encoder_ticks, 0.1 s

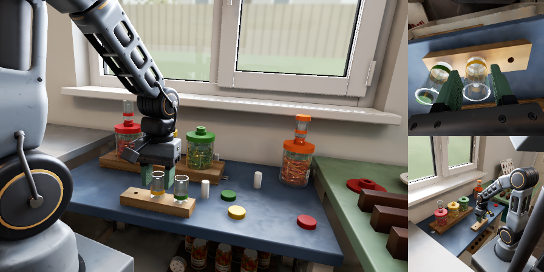R joints 8 -1 138 0 43 -19, 343 -43 70, -1 0 -100, -19 98 0, 44. Torso joints 404. Base. Camera -116 -356 338, 88 38 -27, 41 -91 5
2144,2040,3619,2044,2537,1829,44,404,0,0,2048

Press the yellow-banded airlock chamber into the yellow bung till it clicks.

2144,2038,3620,2044,2537,1829,20,404,0,0,2048
